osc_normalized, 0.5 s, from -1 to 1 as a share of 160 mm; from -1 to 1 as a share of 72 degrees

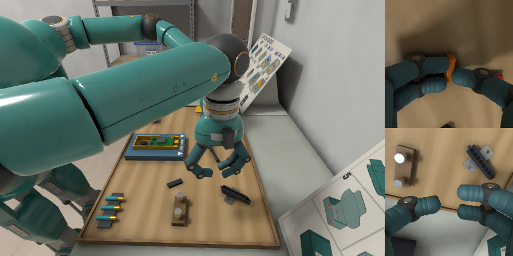R 586 -203 116, 0 0 -100, 95 31 0, 15, tips 0 -17 129, 12 16 130, -12 16 130. L 618 127 16, 23 -8 -97, 91 -34 24, 3, tips 0 11 129, 12 -8 131, -12 -9 130. Base. Camera 553 -517 430, -4 84 -54, 100 4 -2

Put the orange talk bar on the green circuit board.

[0.000, 0.000, 0.000, 0.000, 0.000, 0.000, 0.77, 0.000, 0.000, 0.000, 0.000, 0.000, 0.000, 0.000, 0.000, 0.000, -0.138, -0.060, 0.130, 0.010, -0.001, -0.113, 0.99, 0.000, 0.000, 0.000, 0.000, 0.000, 0.000, 0.000, 0.000, 0.000, 0.000, 0.000, 0.000]
